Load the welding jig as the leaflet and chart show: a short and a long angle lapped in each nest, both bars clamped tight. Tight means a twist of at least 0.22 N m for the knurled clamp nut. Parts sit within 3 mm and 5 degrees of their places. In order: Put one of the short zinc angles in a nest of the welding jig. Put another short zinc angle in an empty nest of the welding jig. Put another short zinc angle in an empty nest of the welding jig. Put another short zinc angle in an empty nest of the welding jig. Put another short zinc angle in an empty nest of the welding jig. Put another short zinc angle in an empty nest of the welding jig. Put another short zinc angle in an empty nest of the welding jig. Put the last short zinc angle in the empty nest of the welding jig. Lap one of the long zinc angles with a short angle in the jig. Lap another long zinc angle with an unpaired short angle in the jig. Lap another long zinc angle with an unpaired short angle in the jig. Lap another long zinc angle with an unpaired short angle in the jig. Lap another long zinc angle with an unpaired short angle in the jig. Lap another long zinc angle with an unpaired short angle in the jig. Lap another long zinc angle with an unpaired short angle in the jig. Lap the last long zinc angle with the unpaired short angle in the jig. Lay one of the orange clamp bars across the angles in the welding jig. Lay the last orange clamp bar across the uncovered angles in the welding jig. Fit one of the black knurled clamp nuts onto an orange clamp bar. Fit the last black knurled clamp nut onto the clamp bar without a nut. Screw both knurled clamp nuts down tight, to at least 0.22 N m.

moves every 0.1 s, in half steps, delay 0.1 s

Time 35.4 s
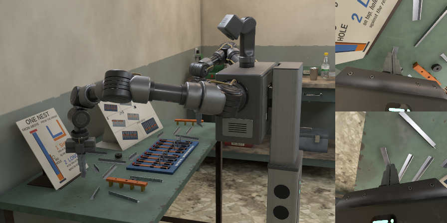C513 R533643773499600500403499476000e577551808 L411643620499600499600501504000e455554581

R454488389498602499500e380464444 L618488560501584498500
R455498387498606499500 L620498561501586498500
R456500388500606500500 L622502562501586498500
R457500386500606500500 L626500563500588500500
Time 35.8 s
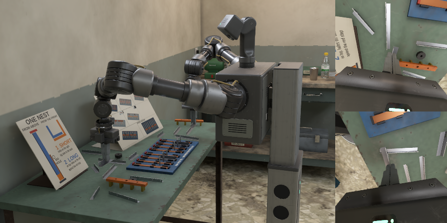C513 R525639751500600500410500543000e554543797 L434639631499600500587501450000e458547579

R454500383499608502500e391482405 L627500564500590500500
R453500380497610501500e402484396 L627500564499590497500
R453500380497612501500e411488393 L631502565499590497500
R456500390499606502500 L629502565499590497500
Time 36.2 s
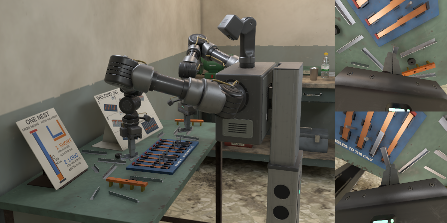C513 R515639727500600500464500593000e531539778 L459639643499600500542501409000e457543588

R462500405499590502500 L627500564501588498500e511482608
R474498431500566500500 L611500555501578498500
R486498460498538499500 L584500542501558498500
R495504485499516502500 L553504528501536498500
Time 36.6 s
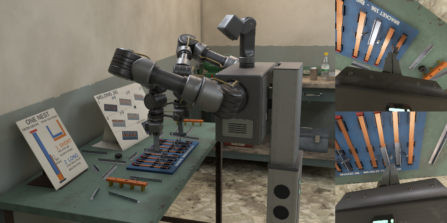C513 R508639708500600501526499597000e519539760 L484639655499600500483500401000e459539609

R499514497499504502500 L525514514499516497500
R498526499 L507526503
R498540499 L500540500
R500544500 L498544499
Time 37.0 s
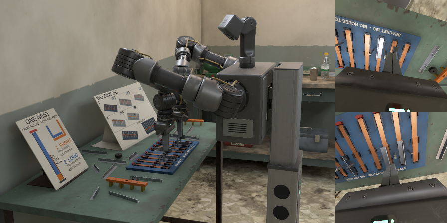C513 R507641706500600500533500594000e517541758 L491641659500600500467500406000e460541617

R499532502 L500532500
R500516500 L500516500
R502504501 L502504501502500501500
hold
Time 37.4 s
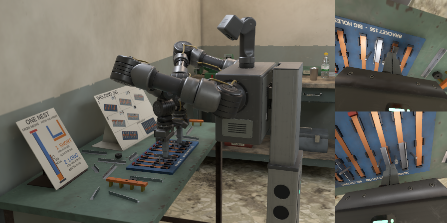C513 R507648706500600500533500595000e514547758 L490648659500600500467500405000e458547618

hold
hold
R500506500 L500508500
R502514501 L500514500500502500500
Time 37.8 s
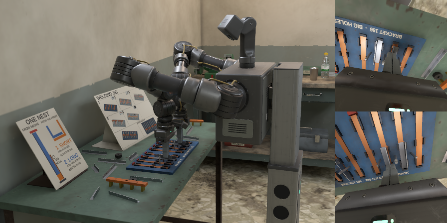C513 R507648706500600500533500595000e514547758 L491648659500600501467500405000e458548618

R503518499 L503518499
R500518500 L500518500
R501516498 L503516499
R503512499 L503512499
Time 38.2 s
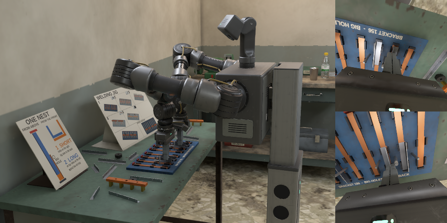C513 R507651706500600500533500595000e513550757 L491652659500600501467501406000e457551619

R503506499 L503506499
R502504501 L500504500
hold
hold
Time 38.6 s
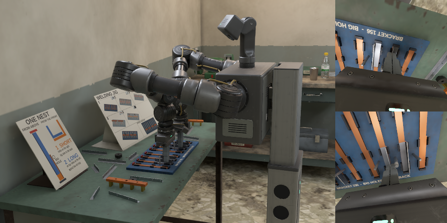C513 R507653706500600500533500595000e513552757 L491653659500600501467500406000e457552619

R500502500501500498516 L500502500500500500516
hold
R500500500500500500500
R500500500
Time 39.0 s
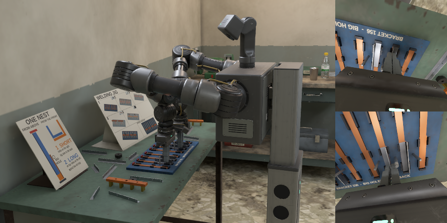C513 R508653706500600500533500595011e513552757 L491653659500600501467500406004e457552619

hold
hold
R500492500 L502492501
R500478500e506474500 L502478501
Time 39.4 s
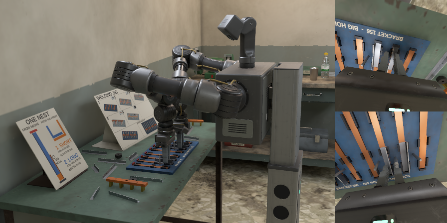C513 R508653706500600500533500595016e513552757 L491653659500600501467500406016e457553619

R500456500 L500456500e513454494
R503436499 L501436498
R503438499 L501438498
R500462500 L500462500
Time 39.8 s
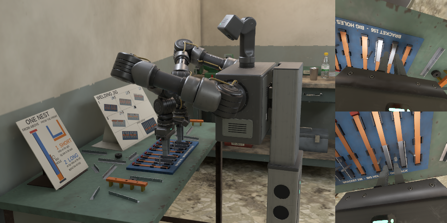C513 R508644706500600500532500595016e515545757 L491644659499600501467501406016e459545618

R496486511500494500500 L492486493498494499500
R489498528500482500500 L480498481498484499500
R478500556501464498500 L459500458500468500500
R467500588501440498500 L436500429500448500500
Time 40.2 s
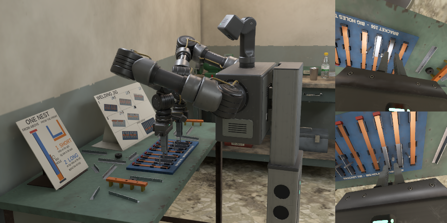C513 R506641709500600500524500597016e518541760 L489641656500600500474500404016e459541614

R457500614500424500500e552500579 L417500406500434500500e491506367
R451500629500414500500e558498577 L405500398500426500500e501508356
R450500631500412500500e555498563 L405500398500424500500e511510360
R452500632500410500500e546500551 L408500396500422500500
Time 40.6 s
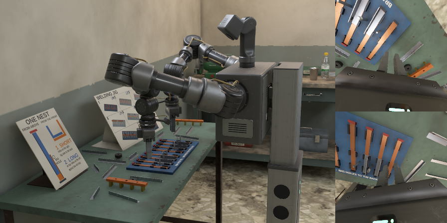C513 R497641733500600500471500596016e527541774 L471641638500600500520500402016e457542589

R451500633499410502500e541506544 L407500394499422502500
R450500631501412503500e532516539 L406500396497424501500
R454500620502420501500e519522527 L405500398498424499500
R462500601502430501500e510524519 L402500394499424502500
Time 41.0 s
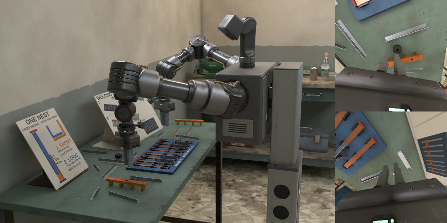C513 R487641759500600499421500562016e536542784 L452641616500600500569500427016e462546564

R475510568502452501500e502522512 L404500395499424502500
R487524532502476501500 L407500398499426502500
R496540511502490501500 L419508412499436502500
R499552502e491544507 L440524435497452501500
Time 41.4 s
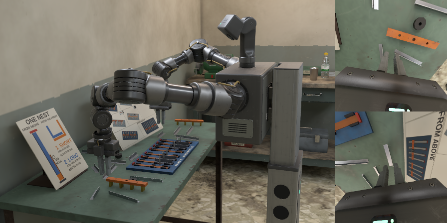C513 R483644771500600500407500537016e537547787 L433641595500600500596500472016e468550551

R498546499e493544508 L464540462497470501500
R500532500e497532507 L482550486
L494546498
R503504499 L500528500
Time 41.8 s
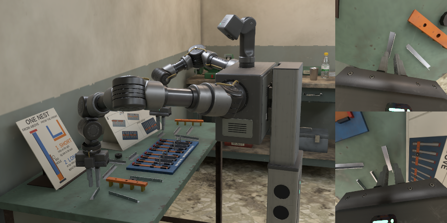C513 R483652772500600500407500536016e535555788 L426649588500600500600500490016e467555549

L500512500
R500500500
hold
hold
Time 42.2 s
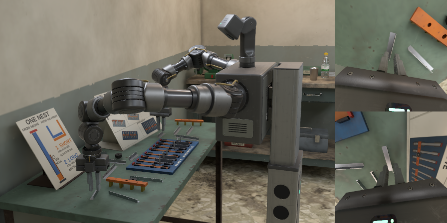C513 R483652772500600500407500536016e535555788 L426652588500600499599500490016e466557550

hold
R500506500 L502508501
R500516500 L502516501500498500500
R500522500 L500522500e496526499
R500520500 L500520500
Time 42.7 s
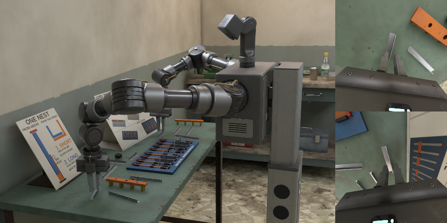C513 R483653772500600500407500536016e535556788 L427653588500600499600500490016e466558550

R500514500 L501516498
R501508498 L500508500
hold
hold
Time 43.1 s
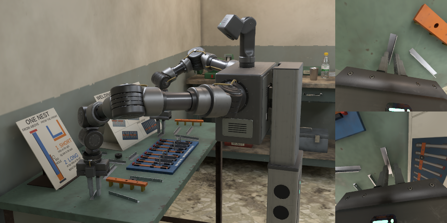C513 R482657771500600500407500536016e534558788 L426657588500600499600500491016e466561550

hold
R499500502500500500484 L500500500500500500484
hold
hold
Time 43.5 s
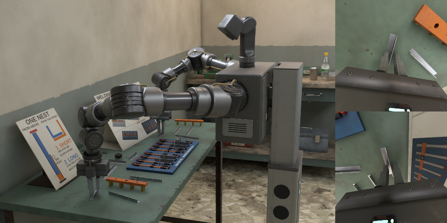C513 R482657772500600500407500536007e534558788 L426657588500600499600500491010e466561550

hold
R503492499 L502492501
R503480499 L502478501
R502452490500506500500 L508454507502496501500
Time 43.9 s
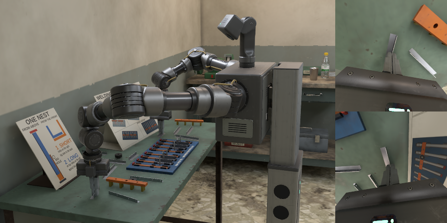C513 R483656772500600500407500536000e535558788 L427656588500600499600500491000e466561549

R507422473498516499500 L520424521502488501500
R517416442500532500500 L542422540500474500500
R528438408500552500500 L568446566500458500500
R535466380500568500500 L588474587501446498500e491474527
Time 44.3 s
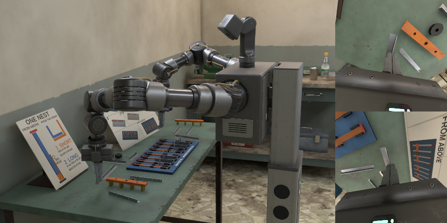C513 R485642763499600500414499550000e537551788 L432643594499600500600501504000e468556548

R535486370498576499500e465490463 L597490597501438498500e481468546
R534498365499578497500e455478445 L600498600499436497500e472472564
R538500362498580499500e447480434 L604500602501436498500e469480578
R539502358500580500500e443492428 L606502601501436498500e464486589
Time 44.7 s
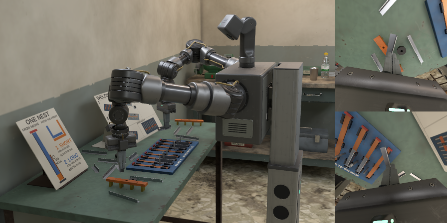C513 R492639737500600500451500587000e531547781 L452640613499600499589501545000e464550556

R539500360498580499500e439502420 L606500601501434498500e466484607
R537502364498580499500e439504411 L603500604501436498500e470482624
R537500370498578499500 L603502604501436498500e477482637
R532500392498564499500 L596500594501442498500
